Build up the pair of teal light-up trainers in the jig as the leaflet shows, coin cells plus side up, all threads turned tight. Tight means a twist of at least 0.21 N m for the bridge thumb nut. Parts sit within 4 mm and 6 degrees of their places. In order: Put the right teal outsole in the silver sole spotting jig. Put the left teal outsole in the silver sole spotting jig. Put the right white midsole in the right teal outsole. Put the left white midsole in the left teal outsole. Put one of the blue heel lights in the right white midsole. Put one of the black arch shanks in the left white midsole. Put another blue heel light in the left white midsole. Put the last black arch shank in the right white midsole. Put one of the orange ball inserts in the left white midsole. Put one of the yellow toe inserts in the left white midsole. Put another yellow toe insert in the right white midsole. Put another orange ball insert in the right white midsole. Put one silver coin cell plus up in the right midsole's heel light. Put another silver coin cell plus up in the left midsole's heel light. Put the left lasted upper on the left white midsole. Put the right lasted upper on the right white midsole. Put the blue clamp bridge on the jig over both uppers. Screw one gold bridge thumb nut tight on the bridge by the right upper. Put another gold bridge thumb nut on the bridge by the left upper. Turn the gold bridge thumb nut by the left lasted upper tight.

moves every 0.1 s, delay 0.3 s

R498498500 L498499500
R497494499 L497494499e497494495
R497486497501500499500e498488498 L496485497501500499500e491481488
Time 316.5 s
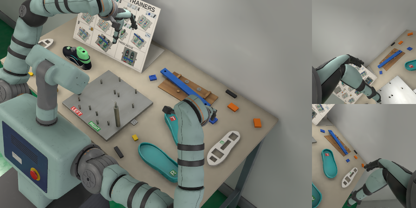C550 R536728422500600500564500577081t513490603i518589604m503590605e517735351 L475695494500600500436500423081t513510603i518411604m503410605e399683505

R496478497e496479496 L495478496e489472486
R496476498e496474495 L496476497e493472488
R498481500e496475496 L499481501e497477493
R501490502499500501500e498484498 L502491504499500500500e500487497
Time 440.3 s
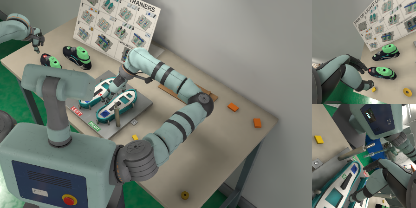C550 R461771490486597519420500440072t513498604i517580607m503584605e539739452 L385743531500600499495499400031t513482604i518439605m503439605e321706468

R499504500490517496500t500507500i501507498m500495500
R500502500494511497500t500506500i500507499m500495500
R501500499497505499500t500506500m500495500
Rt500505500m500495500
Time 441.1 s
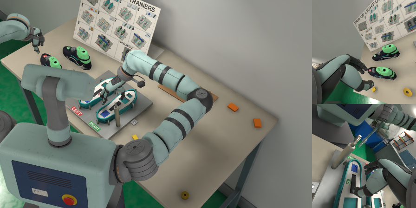C550 R461775490500600500404500473056t513512604i518587605m504572605e539736453 L385743531500600499495499400031t513482604i518439605m503439605e321706468

Rm500495500
Rt500502500m500495500
Rt500502500m500495500
Rt500502500m500495500
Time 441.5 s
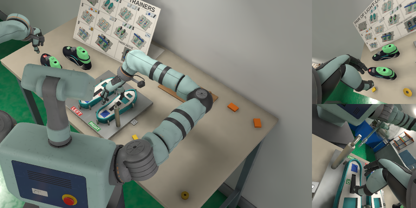C550 R461775490500600500404500473049t513515604i518587605m504566605e539736453 L385743531500600499495499400031t513482604i518439605m503439605e321706468

Rt500502500m500495500
Rt500502500m500495500
Rt500502500m500495500
Rt500502500m500495500
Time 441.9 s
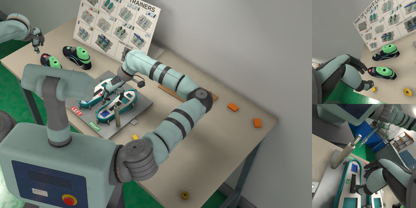C550 R461775490500600500404500473044t513517604i518587605m504560605e539736453 L385743531500600499495499400031t513482604i518439605m503439605e321706468

Rt500502500m500495500
Rt500502500m500495500
Rt500502500m500495500
Rt500502500m500495500
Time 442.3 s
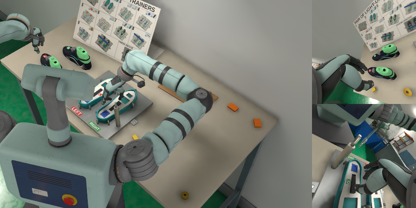C550 R461775490500600500404500473039t513519604i518587605m504554605e539736453 L385743531500600499495499400031t513482604i518439605m503439605e321706468

Rt500502500m500495500
Rt500502500m500495500
Rt500502500m500495500
Rt500503500m500495500
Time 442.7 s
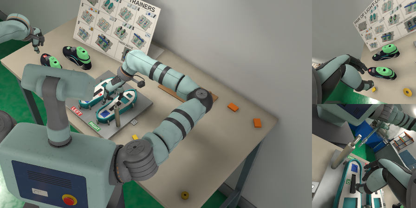C550 R461775490500600500404500473034t513521604i518587605m504548605e539736453 L385743531500600499495499400031t513482604i518439605m503439605e321706468

Rm500497500
Rt500503500
hold
Rt500502500
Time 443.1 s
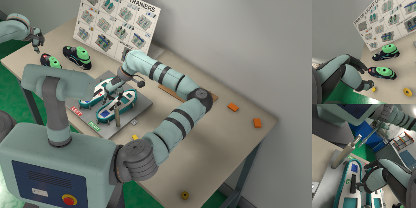C550 R461775490500600500404500473028t513524604i518587605m504542605e539736453 L385743531500600499495499400031t513482604i518439605m503439605e321706468

Rt500502500
Rt500503500
hold
Rt500503500
Rt500503500
hold
Rt500503500
Rt499503500
R500503499
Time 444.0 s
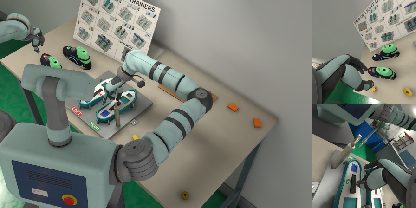C550 R461775490500600500404500473022t513530604i518587605m504542605e539736453 L385743531500600499495499400031t513482604i518439605m503439605e321706468

R500510500t500503500
R500513500t500503500
R500512500t500503500
R500508499t500501500i500499501m500499500
Rt501506498i500494502m500497499
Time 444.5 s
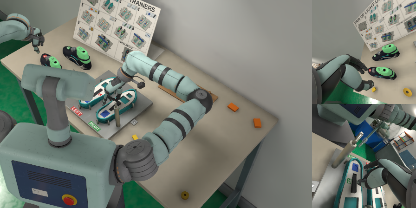C550 R461778490500600500404500473019t513533604i518587605m504542605e538739453 L385743531500600499495499400031t513482604i518439605m503439605e321706468

Rt500501500i500498500m500499500
Rt500502500i500496500
Ri500499500
Ri500501499
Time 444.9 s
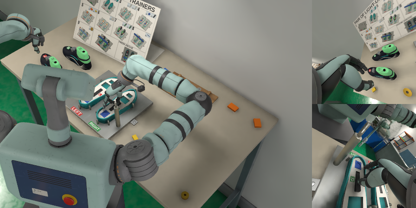C550 R460781490500600500404500473014t513536604i518584606m504541605e538740453 L385743531500600499495499400031t513482604i518439605m503439605e321706468

R500499499
R500500499i500503498m500500499
R500501499i500503498
R501501499t500508497i500503499m500497498
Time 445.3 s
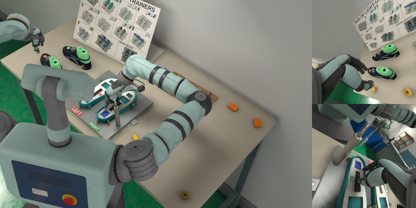C550 R460781490500600500404500473012t513536605i518579607m504542606e538740454 L385743531500600499495499400031t513482604i518439605m503439605e321706468

R501501499t499500500i500508498m500499500
R500501499t499500500i500504498
R499502499
R499503500i500499499
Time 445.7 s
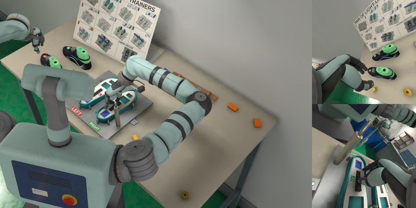C550 R460782490500600500404500473010t513539604i517580607m503542605e538741453 L385743531500600499495499400031t513482604i518439605m503439605e321706468

R500502500i500496499
R500502500i500495500
R499502501i500494500
Ri500494500
R500501500i500494500m500501500
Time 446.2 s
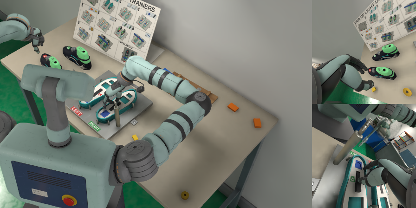C550 R460782490500600500404500473010t514538604i517580605m504541605e538741454 L385743531500600499495499400031t513482604i518439605m503439605e321706468

Rt499499500i500494500
R500498498i500494500
Ri500495500
R500499498i500495500
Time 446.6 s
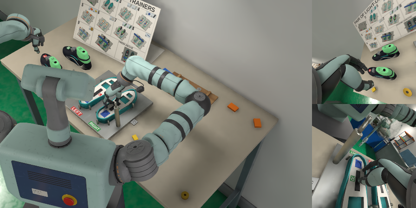C550 R460783491500600500404500473008t513537604i517573605m504542605e537741454 L385743531500600499495499400031t513482604i518439605m503439605e321706468

Ri500495500
Ri500495500
Ri500495500
R501496498i500495500
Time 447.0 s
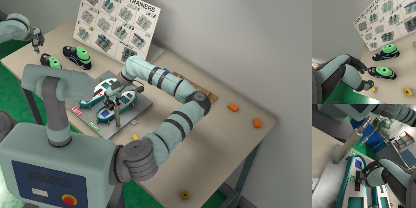C550 R460783491500600500404500473005t513537604i517567605m504542605e538741454 L385743531500600499495499400031t513482604i518439605m503439605e321706468

R502488497i500496500
R503481497i500496500
R503480497i500496500
R502484497i500496500
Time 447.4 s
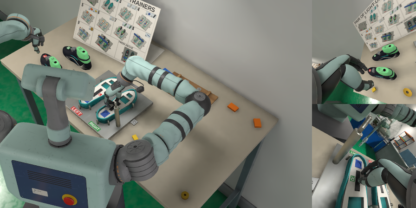C550 R460782491500600500404500473002t513537604i517560605m504542605e538740454 L385743531500600499495499400031t513482604i518439605m503439605e321706468

R501491498i501496500
Ri501496500
Ri500496500
Ri500495500
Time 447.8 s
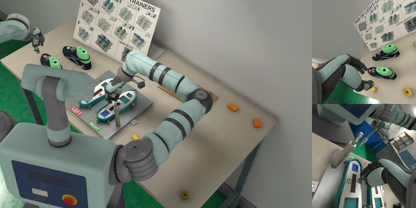C550 R461775490500600500404500473000t513537604i517556605m504542605e539736453 L385743531500600499495499400031t513482604i518439605m503439605e321706468

R504498498500502500500t499492500m500508500 L503499497500501500500
R513498497500505500500t499486500i500504500m500513500 L511500493500503500500
R524499496500509500500t499482500i500511500m500516500 L521502489500505500500
R538498494500514500500t500481500i500516500m500516500 L533504483500508500500
